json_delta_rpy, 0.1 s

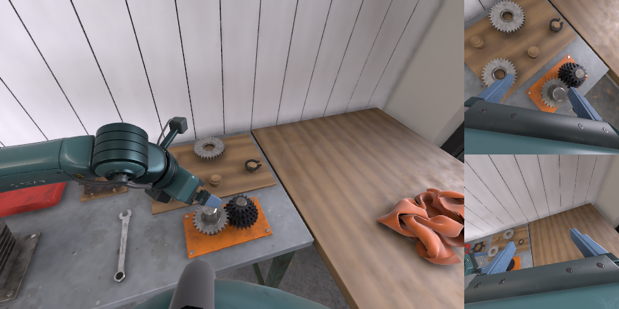R 329 -385 408, 83 9 -55, 8 -100 -4, 110. L 404 29 112, 35 -34 -87, -71 -71 -1, 110. Base. Head -8 43. Camera 111 -12 477, 72 -10 -68, -14 -99 0

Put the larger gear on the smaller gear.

{"left": {"position": {"x": 16.2, "y": 12.9, "z": -6.8}, "rotation": {"roll": 0.0, "pitch": 0.3, "yaw": 4.0}}}
